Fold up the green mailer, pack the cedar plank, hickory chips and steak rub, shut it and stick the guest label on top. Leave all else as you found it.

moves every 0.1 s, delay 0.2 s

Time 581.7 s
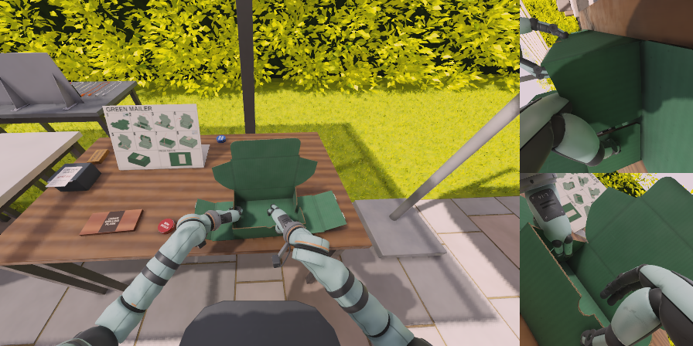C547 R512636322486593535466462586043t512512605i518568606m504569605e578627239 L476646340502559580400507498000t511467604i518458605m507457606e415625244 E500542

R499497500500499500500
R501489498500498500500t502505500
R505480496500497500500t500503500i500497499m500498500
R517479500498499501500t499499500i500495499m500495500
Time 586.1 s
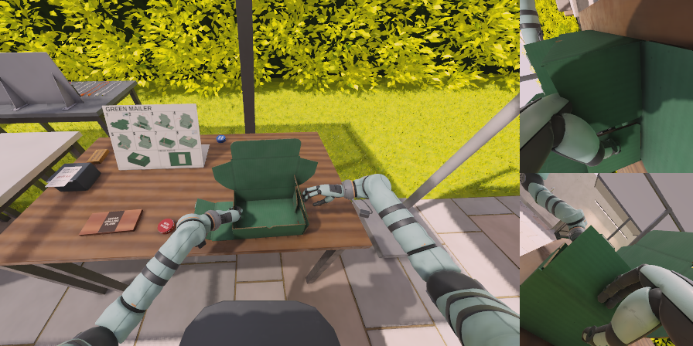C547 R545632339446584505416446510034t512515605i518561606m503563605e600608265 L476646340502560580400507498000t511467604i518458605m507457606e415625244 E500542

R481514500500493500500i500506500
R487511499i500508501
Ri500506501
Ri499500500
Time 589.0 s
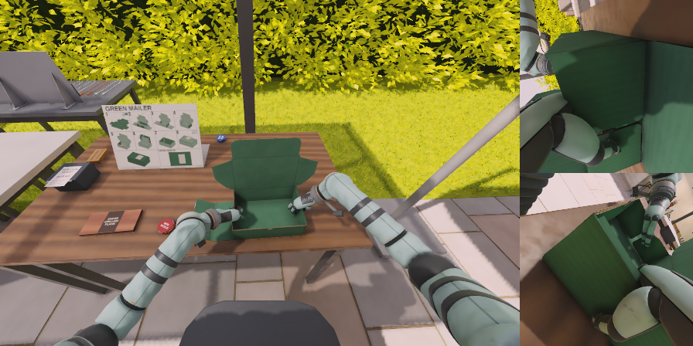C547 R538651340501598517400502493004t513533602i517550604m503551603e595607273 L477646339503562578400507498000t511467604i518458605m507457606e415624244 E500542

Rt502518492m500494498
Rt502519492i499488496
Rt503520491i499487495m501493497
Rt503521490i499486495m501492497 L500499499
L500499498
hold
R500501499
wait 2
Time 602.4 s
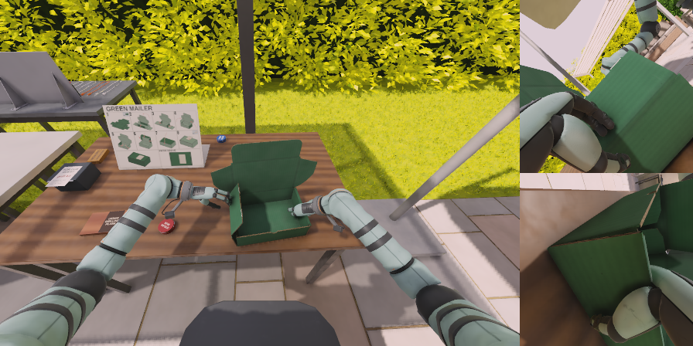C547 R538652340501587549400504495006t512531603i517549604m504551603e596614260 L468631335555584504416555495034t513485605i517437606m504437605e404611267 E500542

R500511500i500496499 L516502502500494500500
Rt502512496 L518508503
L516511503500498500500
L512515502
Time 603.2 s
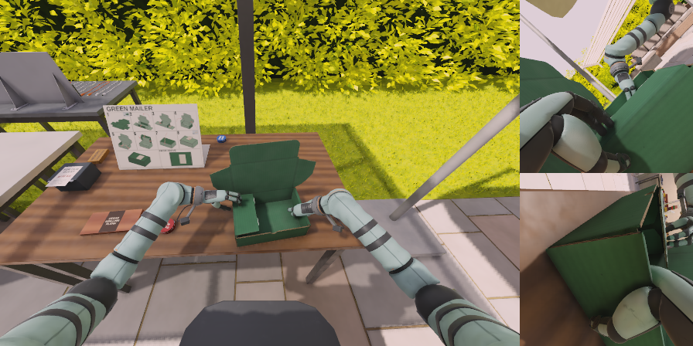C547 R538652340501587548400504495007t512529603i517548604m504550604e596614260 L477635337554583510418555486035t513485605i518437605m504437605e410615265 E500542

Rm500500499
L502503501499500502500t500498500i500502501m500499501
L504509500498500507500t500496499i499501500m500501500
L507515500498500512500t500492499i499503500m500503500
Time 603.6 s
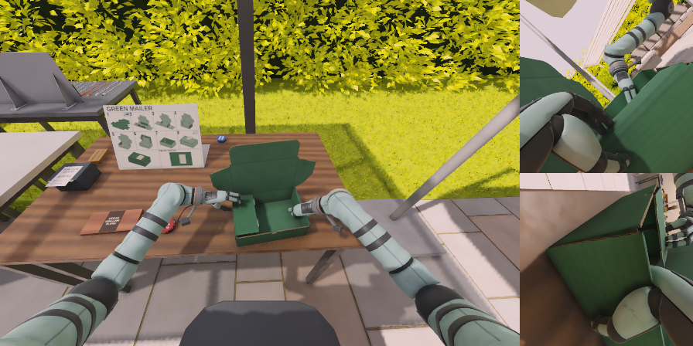C547 R538652340501587548400504495007t512529604i517548604m504550603e596614260 L477636337554583510418555486035t513485605i518437605m504436605e410616265 E500542

Rt503511496i500498499 L507516500498500515500m500503499
Rm500500501 L506514501499500517500i500504499m500503499
L504512501503499517500
L502509501508499516500t501495499i500503500
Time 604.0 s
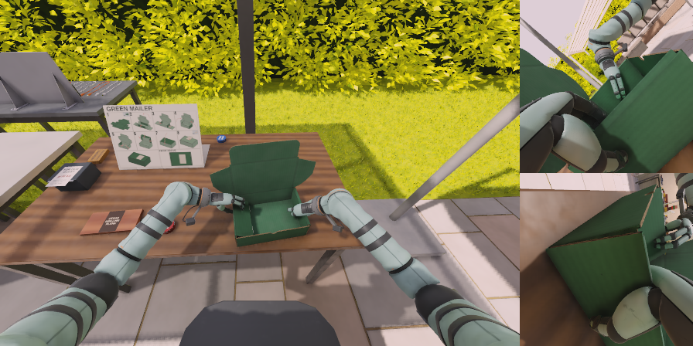C547 R538652340501587548400504495007t513529603i518548603m504550603e596614260 L479642336539592508409539485029t512480604i517438605m504438605e410614267 E500542

Rt502511497 L501509501509499515500t501493499i500503500
L500510501506499515500t501493499i500504500m500502500
L499513501502498514500t501493499i500506499m500503500
L499514501499498513500t500493499i500507499m500504500
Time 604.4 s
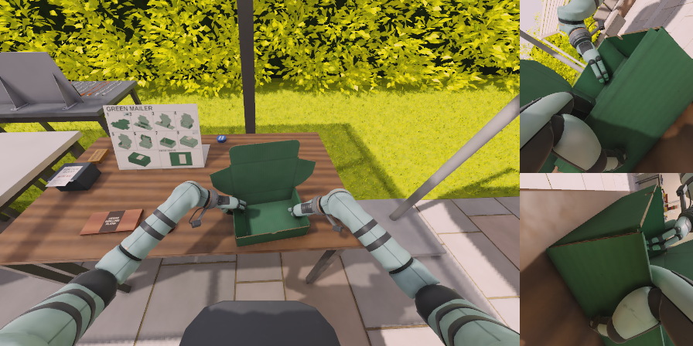C547 R538652340501587549400504495007t513529604i518548603m504550604e596614260 L478646337516597518403519486025t513477604i517440605m504439604e409613268 E500542

Rt502510497 L499512500498499510500t500492498i500509498m500504499
L498508500499499506500t500492498i500509498m500505499
L498505501499499504500t501491497i500509498
L499504501t502491498m500504500
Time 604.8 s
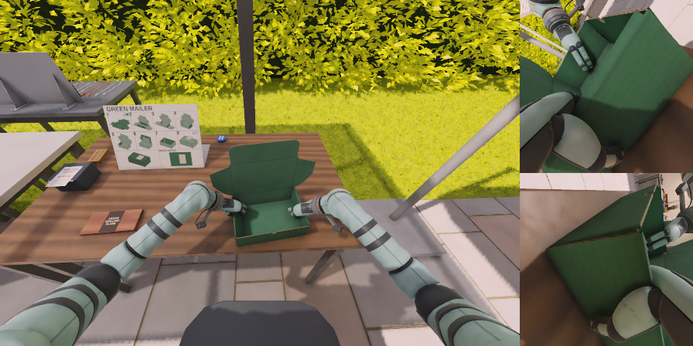C547 R538652340501587549400504495007t513529604i518548603m504550604e595615260 L477650337500598518401503484018t513474603i517442604m504442604e410612271 E500542

Lt502490498i500508499m500504500
L499503501499500501500t502489497i500508498m500504499
Rt502509497 L499503501499500502500t502487496i500509498m500505499e503503499
L499503501t502486495i500510497e503503499
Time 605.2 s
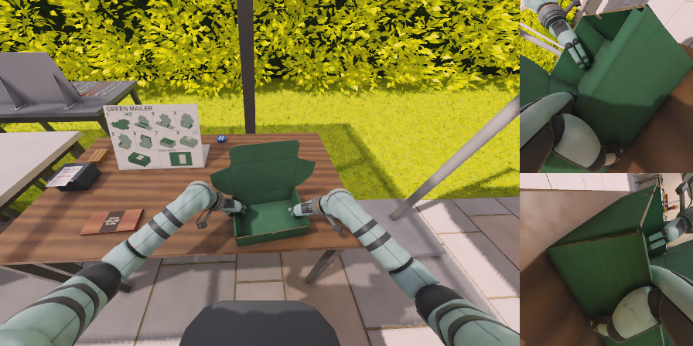C547 R538652340501587549400504495007t513529604i518548603m504550604e596615260 L477651337498598518401501483013t513471603i518446604m503445604e410612271 E500542

Ri499498500 Li499511497m500505498
L500503500499500501500t502485495i499511497m500506498
hold
L500502501t503484493i500512496m500506498
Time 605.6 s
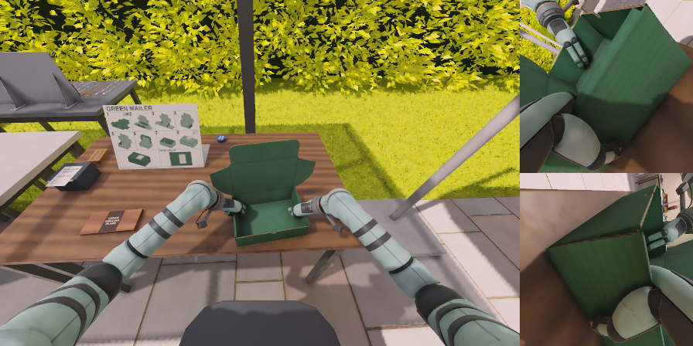C547 R538652340501587549400504495007t513529604i517548604m504550604e596614260 L477651337496598517401499483009t513469602i517447604m503447604e411612271 E500542

Ri500499499 Lt503482493i500513496m501506498
hold
Rt503509497i501499499 Lt503481492i499513495m500507498
Lt504479491i499514495m500508498
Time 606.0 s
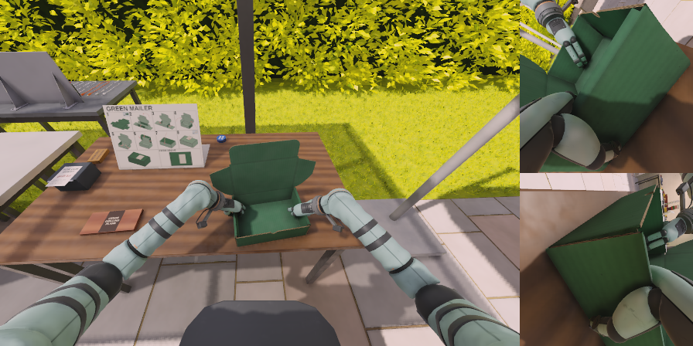C547 R538652340501587548400504495007t513529604i517548604m504550604e596614260 L476651337496598517401499483006t512468602i518449604m504449603e411612271 E500542

Lt504478490i499515494m500508497
Rt502508497
hold
Lt502487495i501508497m500504498
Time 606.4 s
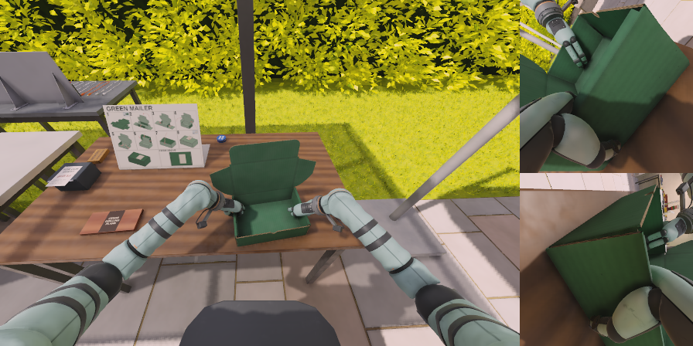C547 R538652340501587549400504495008t513529604i518548603m504550604e596614260 L476651336496598517401498483003t512467602i516451604m504450604e411612271 E500542

Lt501498499i501501500m500501500
L502501502500500499500t500501500i500499500m500499500
Lt500501500i500499500m500498500
L502501501500500499500t500501500i500498500m500498500
L502500501500500499500t500501500i500498500m500498500
L502499501500500498500i500498500m500497500
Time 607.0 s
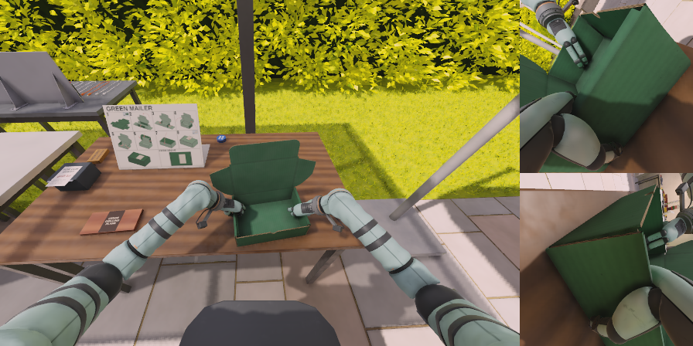C547 R538652340501587549400504495008t513529603i518548603m504550604e596614260 L477651337496598517401499483009t512470603i516449604m503449604e411612271 E500542

Ri499499500 L502499501t501500499
Lt501495499i501502500m500501500
Rt502508498 Lt502484495i501510497m500506499
Lt503474489i501517494m500509497
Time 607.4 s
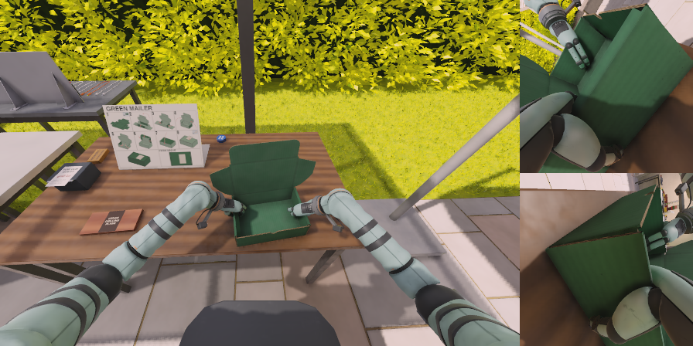C547 R538651340501587549400504495008t513529603i518548603m504550604e596614260 L477651337498598518401501483015t512473603i516446605m503445604e411613271 E500542

L501500501500500501500t503474489i500515494m500508497
hold
L503499500499500501500
Ri501499500
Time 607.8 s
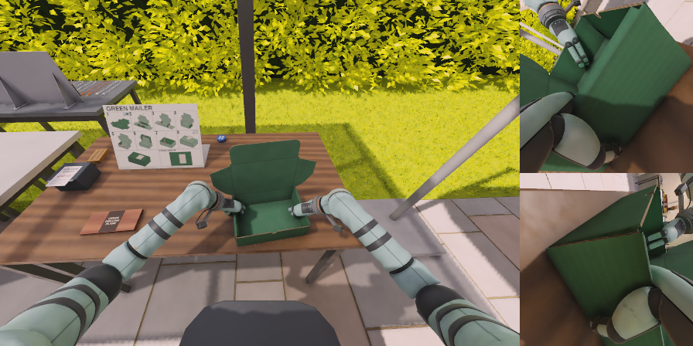C547 R538652340501587549400504495008t513528604i517548604m504550604e596614260 L477651337498598518401501483004t513469603i518452603m503451603e411612271 E500542

hold
L502499501500500501500
hold
hold
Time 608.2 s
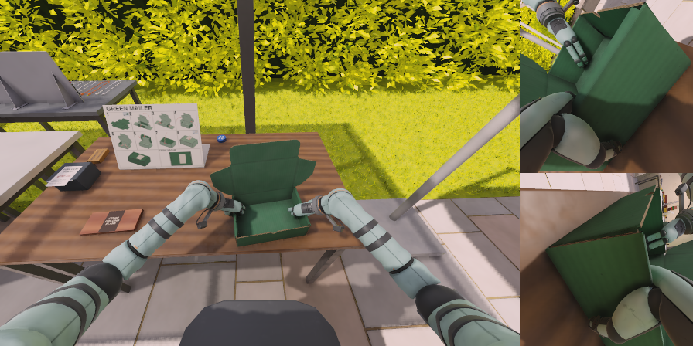C547 R538652340501587549400504495008t513528604i518548604m504550604e596614260 L477651337497598517401500483004t512468603i517452603m503451603e411612271 E500542

L502499500
hold
Rt501508498
hold
L502500501502500501500t503481491i499510496m501504499
L503502500507500502500t503484493i499508497m501503499
Ri499499499 L503504499511500503500t502486494i500507498
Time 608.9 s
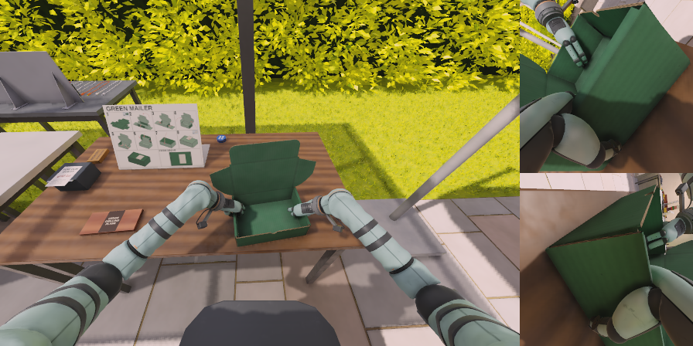C547 R538652340501587549400504495008t513528604i518548604m504550604e596614260 L477651336496598517401499483004t512467603i517451603m503450603e411612271 E500542

L502506499513500503500i500506498m500502499
L502508498514500503500t502487495i500505498
L501511498514500503500t502488495
L501513499513501503500m500501500
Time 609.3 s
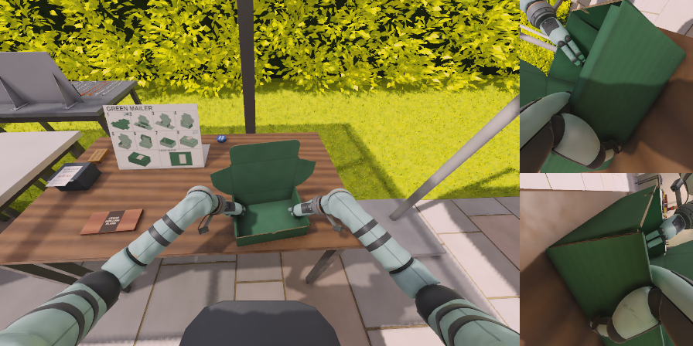C547 R538652340501587549400504495008t513528604i517548603m504550604e596614260 L477651337492595530402498482004t513468603i517452603m504450604e411615267 E500542

Rt502508498i500499500 L500513499510501502500t501487495i500503499
L499513499508501501500t500491497i500501499
L499513500t500498500i500499500
Lt499500500m500499500
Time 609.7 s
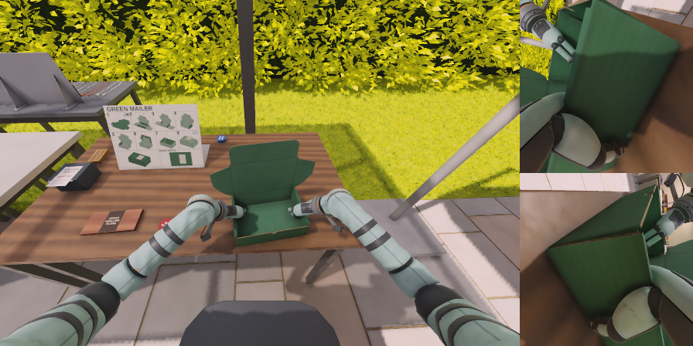C547 R538652341501587549400504495008t513529604i517548603m504550604e595615261 L477651337488590542402496481006t513471603i517453603m504452603e411617263 E500542

L498513501t500499500i500498501
Ri501499499 L497513501506502500500
Rm500500499 L497513502507501500500i500501500
Rt502507497 L497514502t500497499
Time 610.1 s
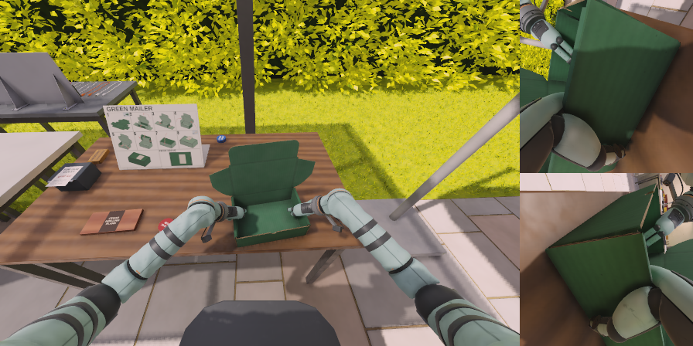C547 R537652340501587549400504495007t513529604i517549604m504550604e595615261 L477651337488589544402496481009t513474604i517452603m504451603e412618262 E500542

Rt502506498 L497514501506501500500t500496499
R501512502
Lt500495498
Ri499498500 Lt500494498
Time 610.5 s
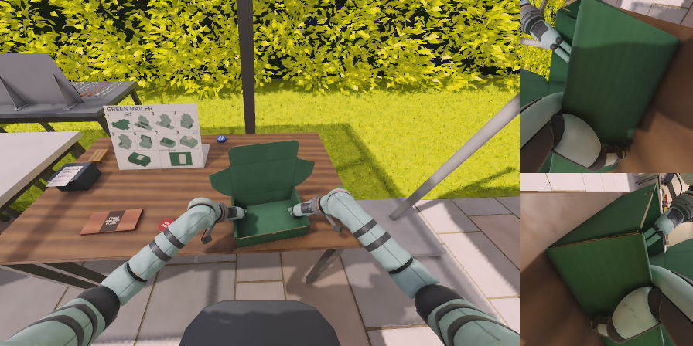C547 R537652341501587549400504495008t513529603i518549603m504551603e595615261 L477652337488588546402496480010t513475604i517453603m504451603e412618262 E500542

Lt500493498
hold
Lt500492498
Rt501505498
R501510502503498501500t501500499i500503500m500504501 L497512502t500496498i500496500m500495500
R501505502499495502500t501497500i500507501m500506501 L496507502502502499500
R501499502496492503500t501496500i500509501m500506501 L496502502499502497500t499497498
R502493503495492503500t501495501m500504501 L496496501498501496500
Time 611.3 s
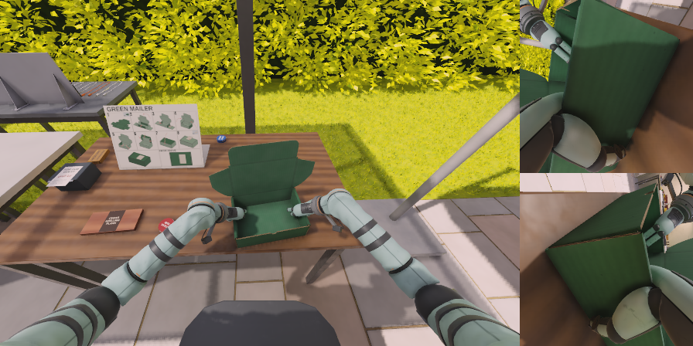C547 R537652340501587548400504494009t513528603i517549604m504551603e595614261 L477652337487588546402496480010t513474604i517452603m504450603e412618262 E500542

R502484501494493502500t501493501i501505501m500504501 L496488499497501496500t499502499i500495501m500496500
R501473495494495502500t499493501i501504501m500504501 L498477496496501496500t500505500i500493502m500495501e494493505
R501466491493498500500 L500468492495501497500t500507502i501493502m500495502e495491509
R502463490493499499500 L501464490493500498500t500506502i501495501
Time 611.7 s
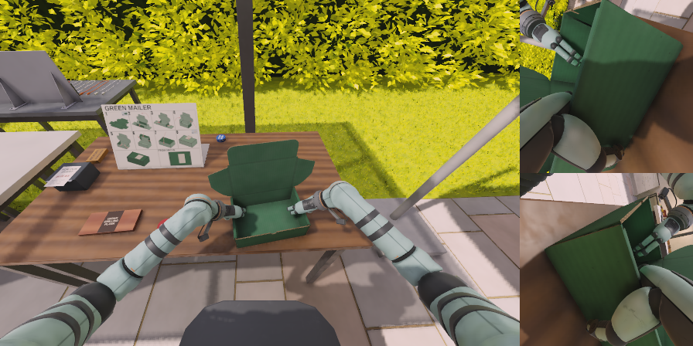C547 R537648339495592540401501484022t514523604i517558605m504558605e598610264 L476649334491591539402498481014t513473602i517448603m504445603e409616261 E500542

R502464491493501500500t499497500i500503500m500503500e510483512 L500464491493499498500m500498501
R503468493492506500500t500495500i500505500m500505500e509486508 L497465491493497497500t500502501i500498500
R504472494492512501500 L493467490492491495500
R505478493493520503500 L485471487492483493500
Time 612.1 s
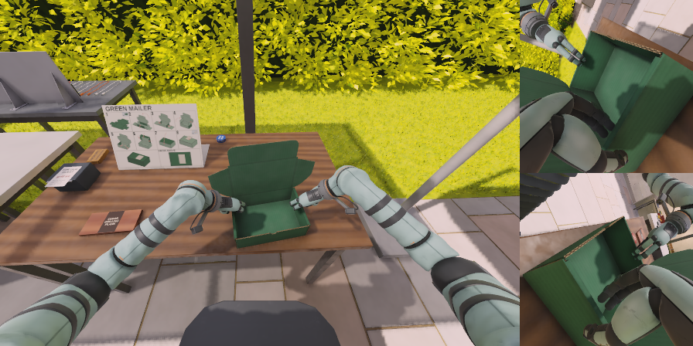C547 R538633335495595530402500483030t513518604i518561606m504561605e603602270 L476635331494595531402500481027t512481604i518441605m504440605e406611267 E500542

R506482492494527504500 L478474483492476492500
R507484492495530504500 L475475481492473492500e482497483
R507485493495530505500 L475476482492472491500
R508485494494530505500e508499489 L475477483492472491500
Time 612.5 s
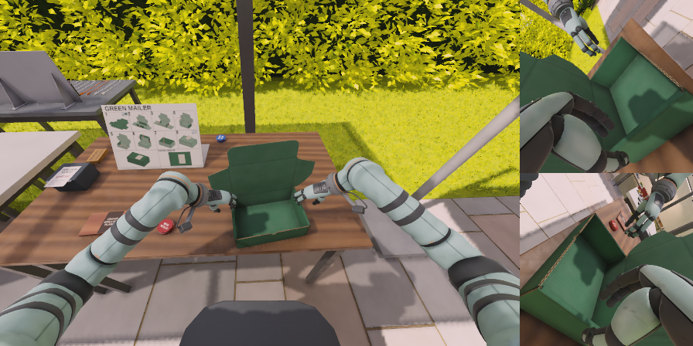C547 R541624332499598521401496512039t513514604i518565606m504565605e609597268 L470622325498598518409506458029t512482605i518440605m504440605e398607265 E500542

R508485494494530504500e507498491 L478481486493476493500
R508485493494530504500e506496494 L488490492496487496500
R508485493494530504500e506495497
R508484494494530504500e505494500
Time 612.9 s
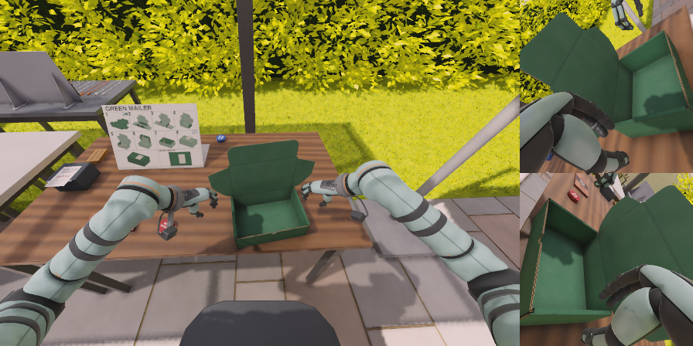C547 R544617329500599513417493555039t513514604i518565606m504565605e613596263 L460612318505600508434509425029t512482605i518440605m504440605e391604258 E500542

R506486495495525504500
R503492496498514502500
hold
hold
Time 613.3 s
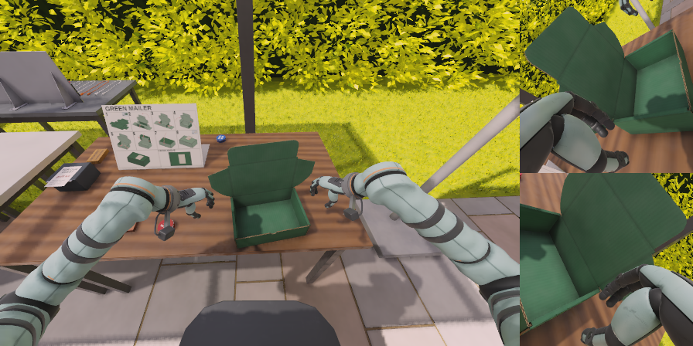C547 R547611327498600505447494585039t513514604i518565606m504565605e616594263 L459612318506600507437509423029t512482605i518440605m504440605e390604258 E500542

hold
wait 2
R500499498 L499498498
hold
hold
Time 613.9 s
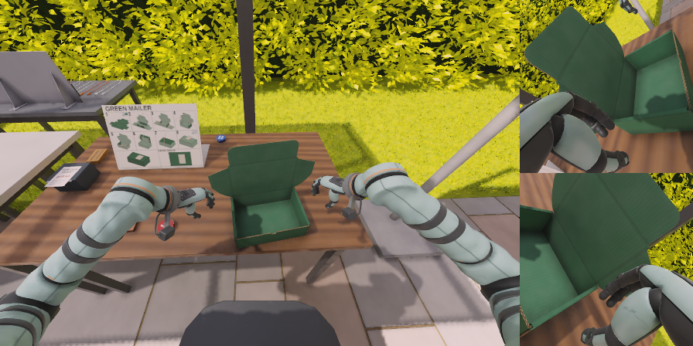C547 R548611326498600505451495587039t513514604i518565606m504565605e616593263 L459612318506600507436509423029t512482605i518440605m504440605e390604258 E500542

hold
E506500
E527500
E556500
E582500
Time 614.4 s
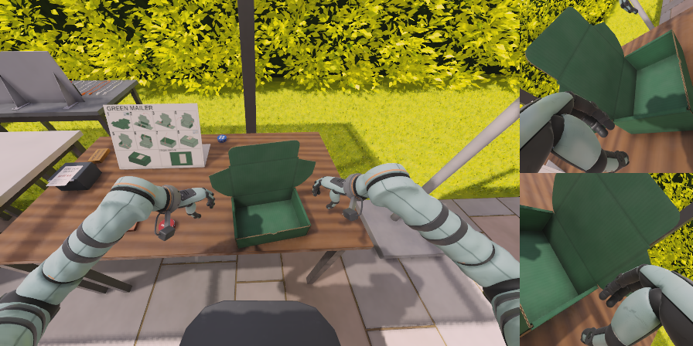C547 R549611325498600505452495587039t513514604i518565606m504565605e616593261 L460612318506600507435509424029t512482605i518440605m504440605e390604259 E501542

E589500
E574500
hold
hold
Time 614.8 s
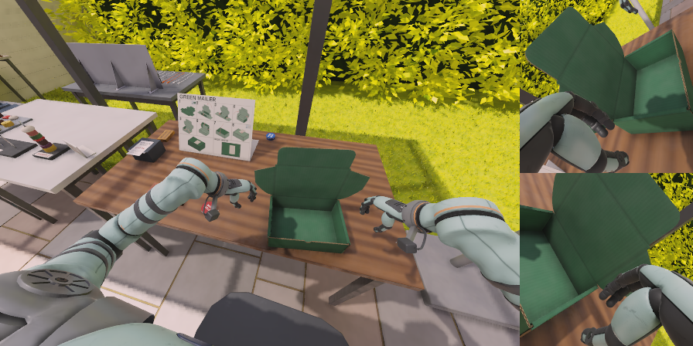C547 R577611305499600505482495598039t513514604i518565606m504565605e620594222 L491612326508600504415509449029t512482605i518440605m504440605e406604293 E519542

hold
hold
hold
hold
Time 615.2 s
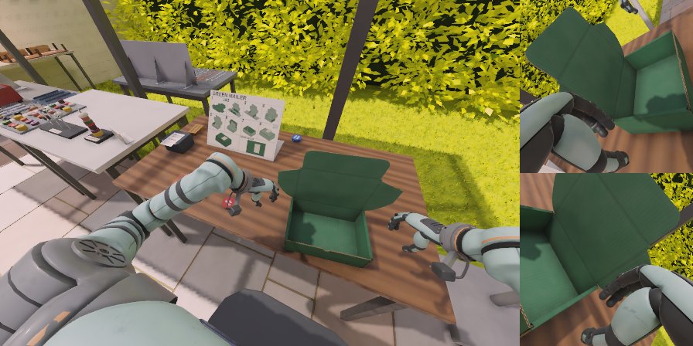C546 R585611296500600505493495600039t513514604i518565606m504565605e619594209 L501612326508600504410509458029t512482605i518440605m504440605e413604303 E526542

hold
Lt500501500i500498501
Lt500510501i500487500m500493500
Lt499526499i500474497m500482499
Lt500540490i500461489m500462492
Lt499537486i500465486m500458486
Lt501525486
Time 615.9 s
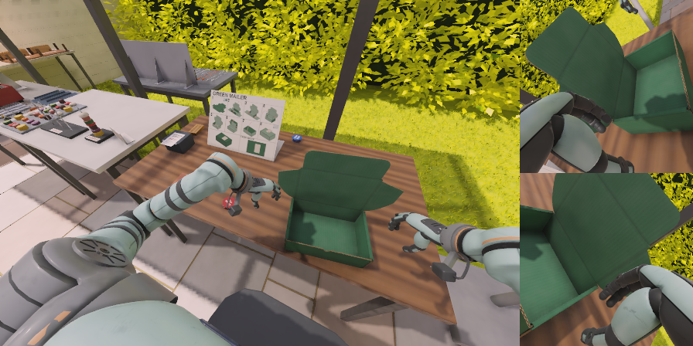C546 R585611296500600505493495600039t513514604i518565606m504565605e619594209 L501612326508600504410509458061t512498605i518421604m504428605e413604303 E526542

Lt501512490i500489492
Lt501505495m500494496
hold
L492499503500498500500t500496504i500503504m500505504
